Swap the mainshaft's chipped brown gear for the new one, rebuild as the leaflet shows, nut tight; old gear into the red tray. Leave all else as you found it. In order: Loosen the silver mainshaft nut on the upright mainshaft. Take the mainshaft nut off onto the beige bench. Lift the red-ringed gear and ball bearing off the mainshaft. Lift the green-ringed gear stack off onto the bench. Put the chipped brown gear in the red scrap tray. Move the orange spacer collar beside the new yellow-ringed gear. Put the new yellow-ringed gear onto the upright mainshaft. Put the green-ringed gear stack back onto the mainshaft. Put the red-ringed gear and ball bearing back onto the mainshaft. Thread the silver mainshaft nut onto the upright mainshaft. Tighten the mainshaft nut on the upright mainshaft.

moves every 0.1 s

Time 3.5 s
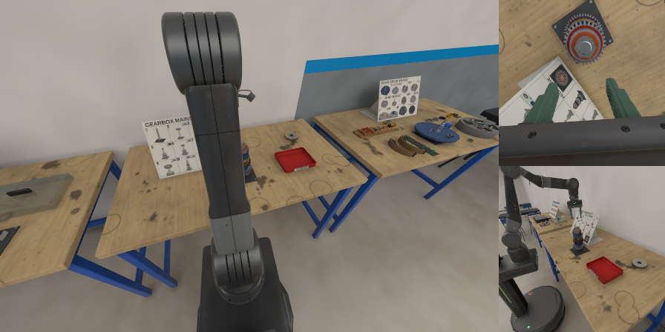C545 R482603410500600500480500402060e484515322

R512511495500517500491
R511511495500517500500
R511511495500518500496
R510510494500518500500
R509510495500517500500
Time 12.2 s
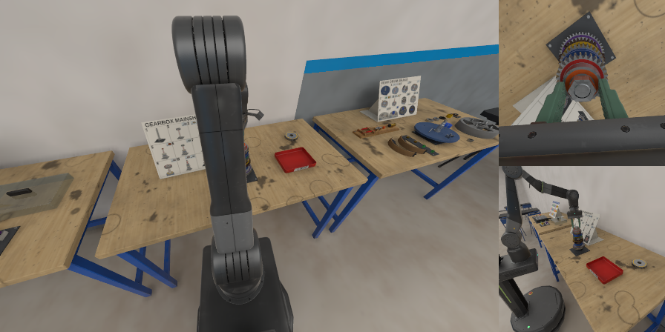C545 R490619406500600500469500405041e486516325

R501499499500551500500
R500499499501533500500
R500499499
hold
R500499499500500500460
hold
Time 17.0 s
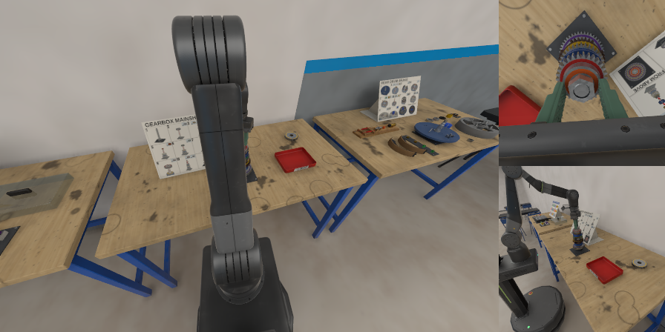C545 R490619406500600500409500540041e486516325

R501499499500552500500
R501499499500554500500
R500499499500554500500
R500499499500554500500
R500499499500555500500
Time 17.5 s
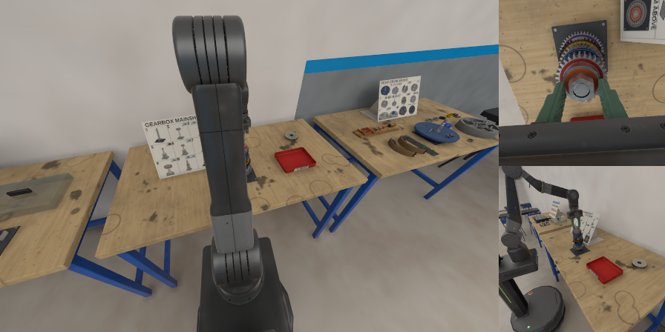C545 R491618406500600500483500599041e486516325

R500500499500555500500
R500500499500554500500
R500499499500554500500
R500499499500555500500
R500499498500555500500
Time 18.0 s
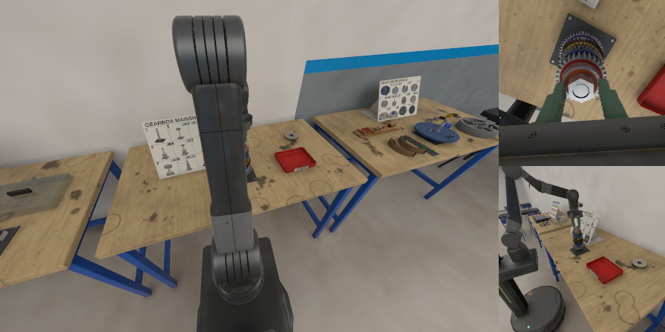C545 R491618406500600500575500567041e486516325

R500500498500554500500
R500499499500554500500
R500499499500555500500
R500500499500555500500
R500500499500554500500
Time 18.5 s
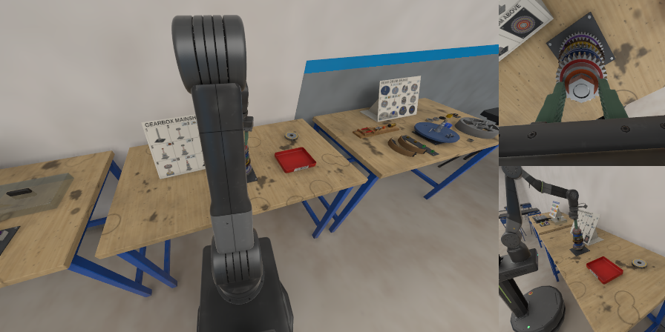C545 R490618406500600500596500472041e486516325

R500499499500554500500
R500499499500554500500
R500499499500555500500
R500500499500555500500
R500499499500554500500
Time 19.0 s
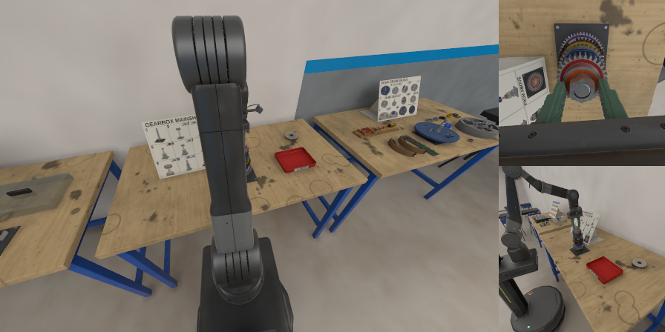C545 R490619406500600500528500404041e486516325

R500499499500554500500
R500499499501555500500
R500500499501555500500
R500499499500551500500
R500499499500532500500
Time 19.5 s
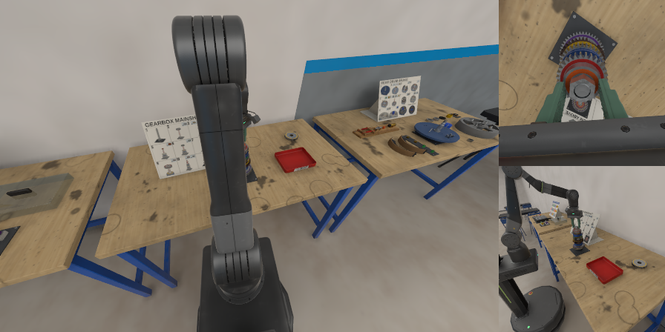C545 R490618406500600500435500424041e486516325

hold
hold
R500500499500500500460
hold
hold
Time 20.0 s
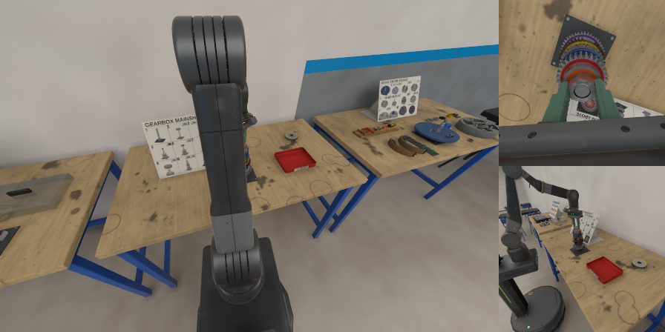C545 R490619406500600500428500431029e486516325

hold
R501499499500496500500
R501499499500477500500
R501499499500457500500
R501499499500448500500
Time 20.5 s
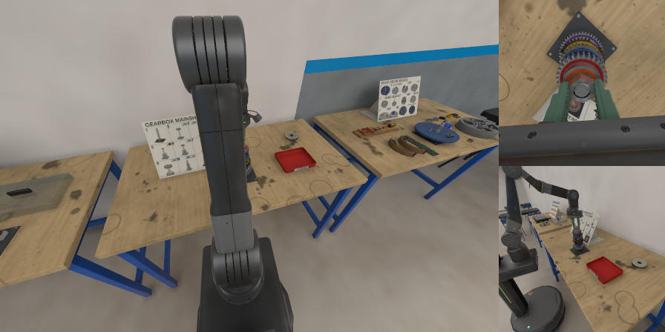C545 R490619406500600500462500407029e486516325

R501499499500446500500
R501499499500445500500
R501499499500445500500
R501499499500445500500
R501499499500445500500
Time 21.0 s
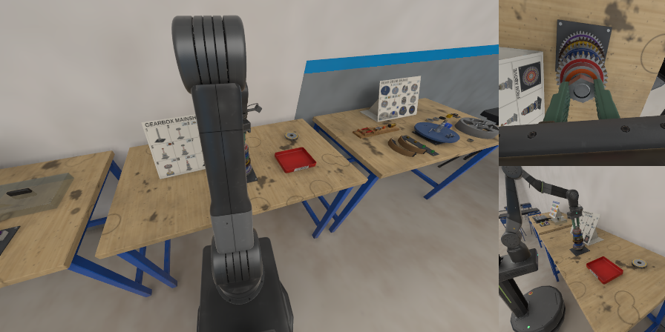C545 R490619406500600500558500418029e486516325

R501499499500445500500
R501499499500445500500
R501499500500445500500
R501499500500445500500
R501499500500445500500
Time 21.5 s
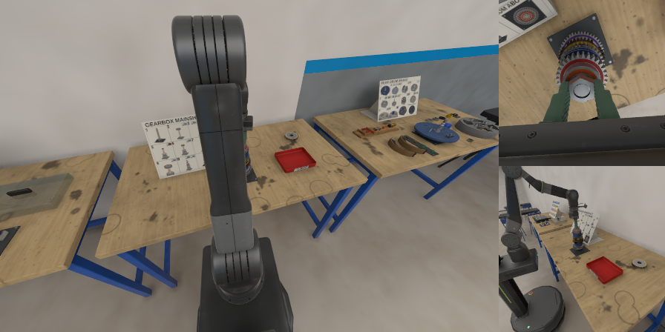C545 R490618406500600500600500506029e486516325

R500499500500445500500
R500499500500446500500
R500499500500446500500
R500499499500445500500
R500499499500445500500
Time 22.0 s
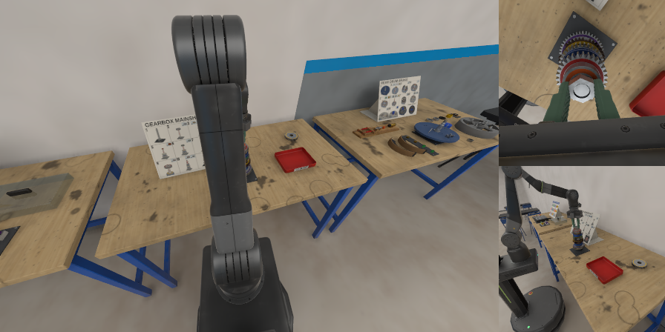C545 R490618406500600500549500587029e486516325

R500499499500446500500
R500499499500446500500
R500499499500445500500
R500499499500445500500
R500499499500445500500
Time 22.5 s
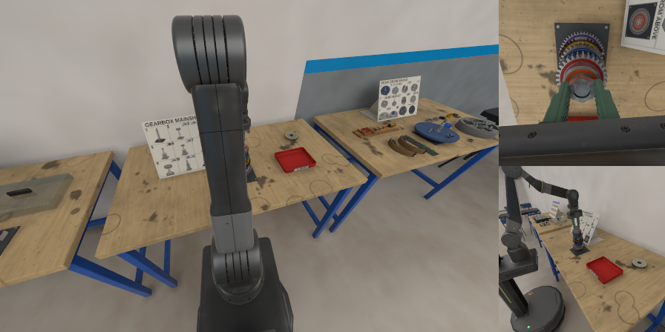C545 R490618406500600500452500588029e486516325

R500499499500445500500
R500499499500446500500
R500499499500450500500
R500499499500468500500
R500499499500487500500
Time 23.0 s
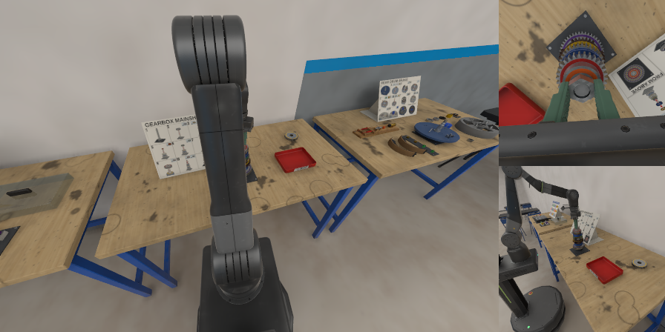C545 R490618406500600500404500528029e486516325

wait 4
R500498498
hold
hold
R500499499
hold
hold
hold
R500499499500500500514
R500499499500500500512
hold
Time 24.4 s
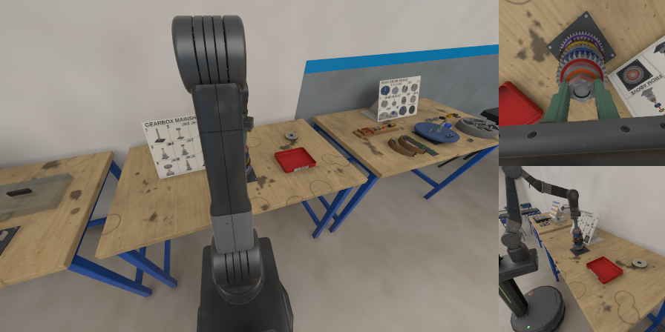C545 R490618406500600500404500527037e486516325

hold
R500499498500509500500
R500499498500529500500
R500498498500547500500
R501499498500554500500
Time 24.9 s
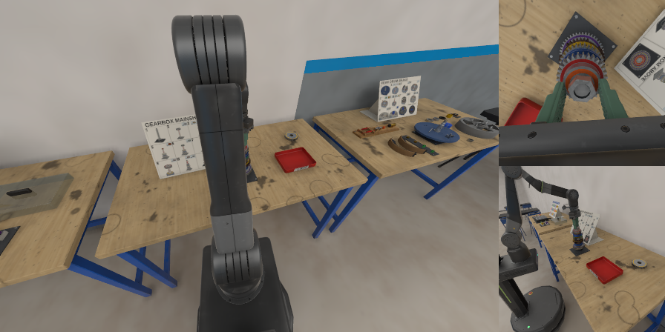C545 R490618406500600500421500561041e486516324

R501499499500554500500
R500499499500554500500
R500499499500555500500
R500500499500555500500
R500500499500554500500
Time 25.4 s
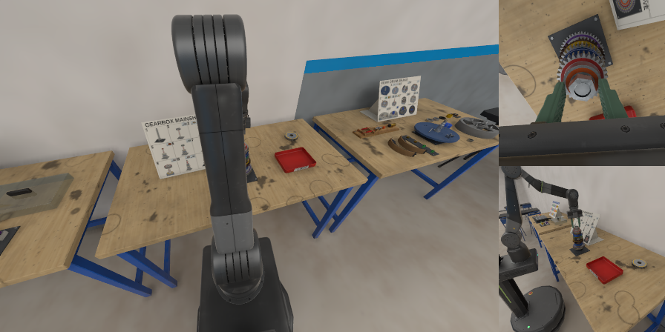C545 R491618406500600500510500600041e486516324

R500499499500554500500
R500499499500554500500
R500499499500555500500
R500500499500555500500
R500500499500554500500
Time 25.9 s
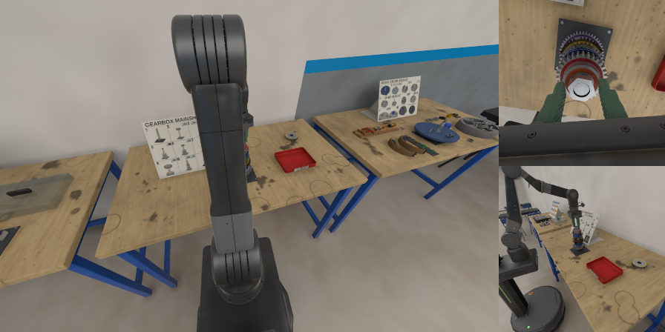C545 R491618406500600500589500545041e486516324

R500499499500554500500
R500499499500555500500
R500499499500555500500
R500499499500554500500
R500499499500554500500
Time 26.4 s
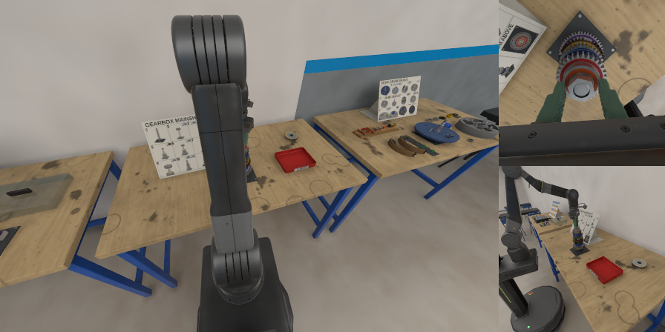C545 R490618406500600500586500449041e486516324

R500500498500554500500
R500500498500555500500
R500499499500555500500
R500499499501554500500
R500499499501554500500
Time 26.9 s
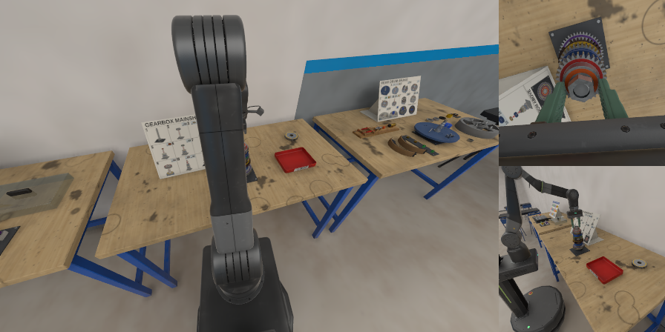C545 R490618406500600500503500400041e486516324

R500499499500555500500
R500499499500555500500
R500500499500546500500
R500499499501525500500
hold
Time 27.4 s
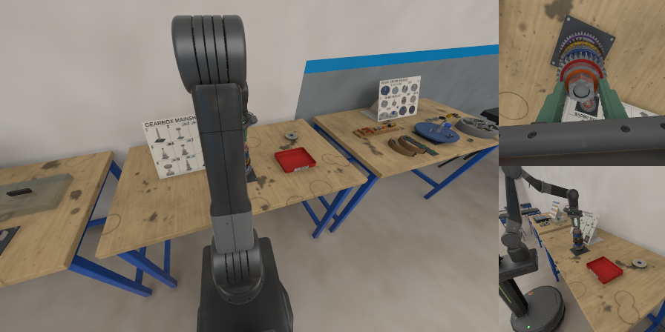C545 R490618406500600500428500430041e486516324

R500499499500501500500
R500500499500500500460
hold
hold
hold
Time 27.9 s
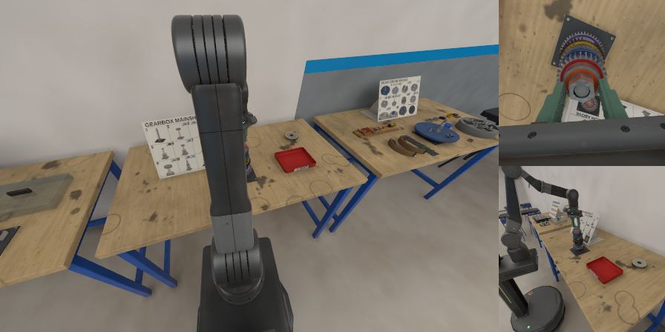C545 R490618406500600500428500431033e486516324

hold
hold
R500499499500491500500
R500499499500471500500
R500499499500454500500
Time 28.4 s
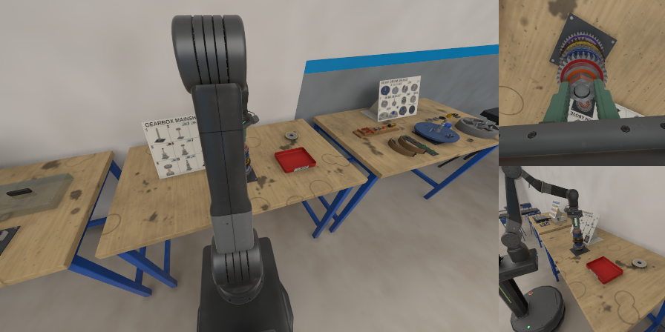C545 R490618406500600500442500419029e486516324

R500499498500447500500
R500499498500445500500
R500499498500445500500
R500499498500446500500
R500499498500446500500
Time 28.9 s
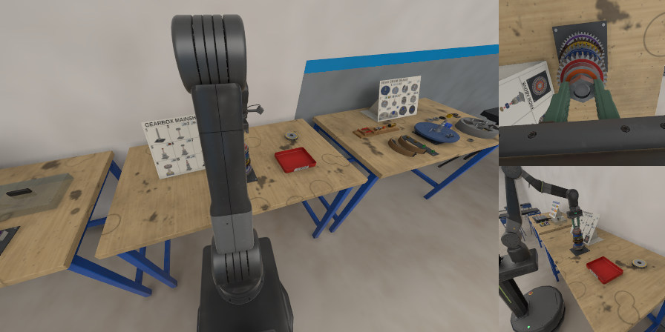C545 R490618406500600500537500407029e486516324

R500499498500445500500
R500499498500445500500
R500499498500445500500
R500499498500446500500
R500499498500446500500
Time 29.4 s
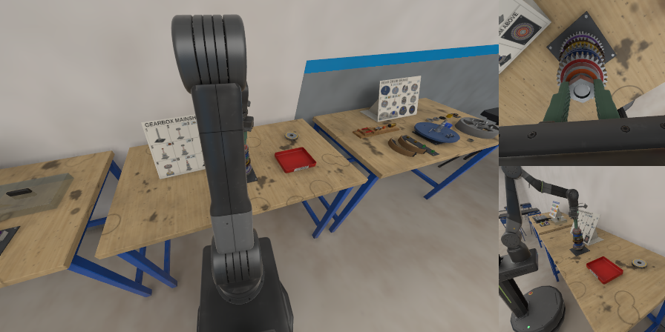C545 R490618406500600500598500481029e486516324

R500499498500445500500
R500499498500445500500
R501499498500446500500
R501499498500446500500
R501499498500445500500
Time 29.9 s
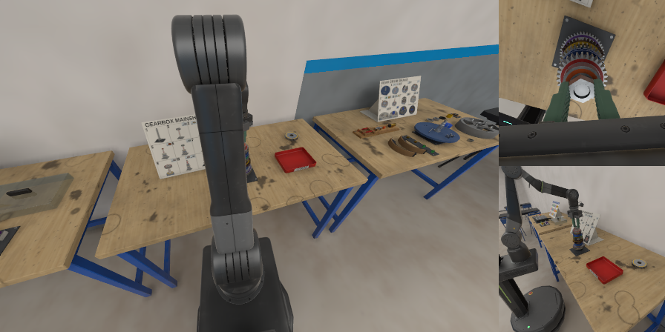C545 R490618406500600500568500573029e486516324

R501499498500445500500
R501499498500446500500
R501499498500446500500
R501499498500445500500
R501499498500445500500
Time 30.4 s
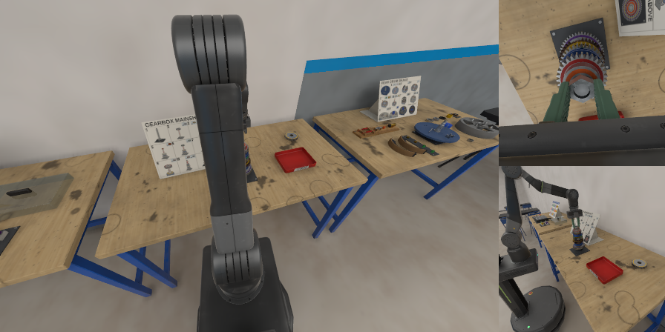C545 R490618406500600500475500597029e486516324

R501499498500445500500
R501499498500446500500
R501499498500446500500
R501499499500454500500
R501499499500474500500
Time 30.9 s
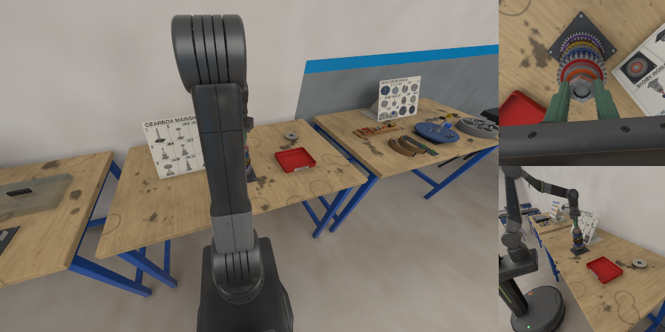C545 R490618406500600500406500535029e486516324

hold
R501499499500499500500
hold
R501499499500500500515
R501499499500500500512
hold
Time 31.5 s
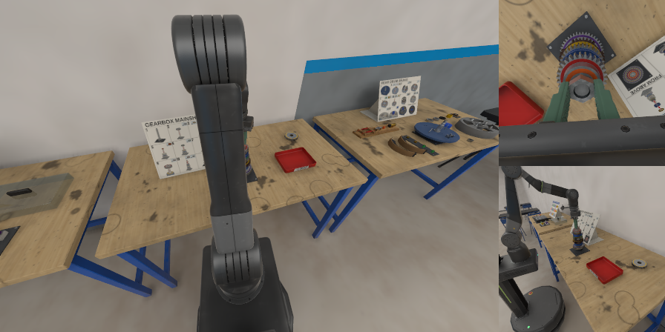C545 R491618406500600500404500528035e486516324

hold
hold
hold
R499500499500508500500
R500500499500527500500
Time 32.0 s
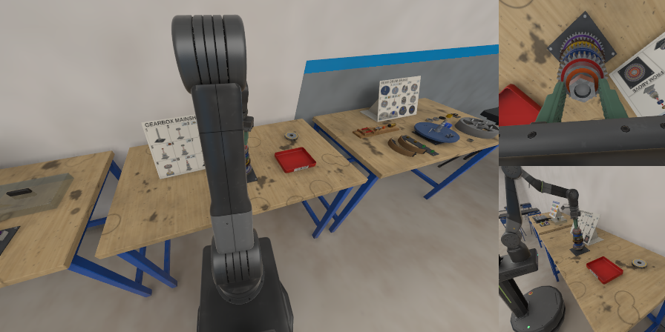C545 R490618406500600500407500537041e486516324

R500499499500544500500
R500499498500551500500
R500499498500552500500
R500499499500551500500
R500499499500551500500
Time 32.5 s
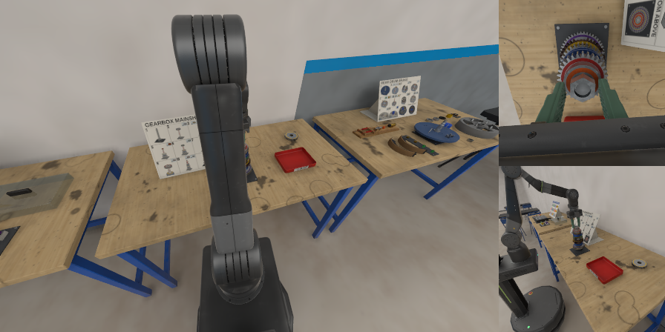C545 R490618406500600500473500596041e486516324

R500500499500552500500
R500500499500552500500
R500499499500551500500
R500499499500551500500
R500499499500551500500
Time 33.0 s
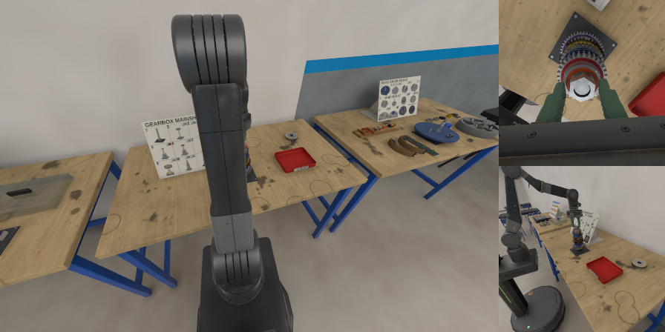C545 R490618406500600500563500577041e486516324

R500500499500552500500
R500499499500552500500
R500499499500551500500
R500499499500551500500
R500500499500552500500
